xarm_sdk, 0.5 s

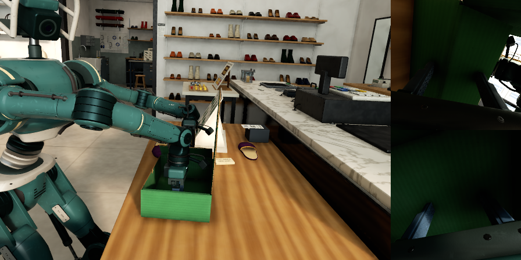R 510 -34 15, 1 0 -100, 4 -100 0, 80. L 504 147 105, 9 -83 -55, 6 -55 83, 74. Base. Camera 675 -894 484, -13 96 -26, 99 15 5
right.set_servo_cartesian([509.9, -33.8, 14.9, 180.0, -0.8, 2.5])
right.set_gripper_position(620)
left.set_servo_cartesian([503.8, 147.3, 105.1, 123.6, -0.2, 6.3])
left.set_gripper_position(572)
base.move(0.0, 0.0, 0.0)

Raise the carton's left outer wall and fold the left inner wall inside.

right.set_servo_cartesian([507.2, -34.1, 2.9, 180.0, -0.4, 2.5])
left.set_servo_cartesian([505.8, 139.4, 87.9, 135.6, 0.2, 4.1])
left.set_gripper_position(527)
